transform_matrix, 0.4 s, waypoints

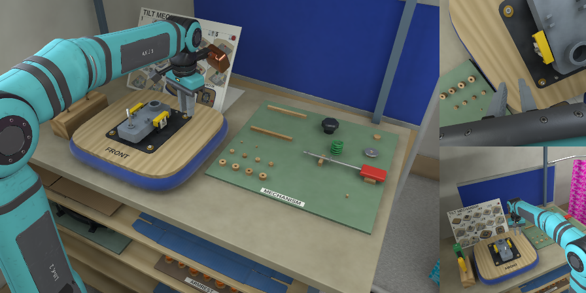R 498 -360 142, 1 1 -100, 86 50 1, 22. Base. Camera -415 -235 739, 76 -18 -63, -25 -97 -1
matrix: -0.502 0.865 0.006 0.498 0.865 0.502 0.008 -0.360 0.004 0.009 -1.000 0.142; gripper: 0.022
base: 0.000 0.000 0.000

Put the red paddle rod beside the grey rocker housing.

matrix: 0.000 1.000 -0.004 0.427 1.000 0.000 -0.004 -0.503 -0.004 -0.004 -1.000 0.117
base: 0.000 0.000 0.001
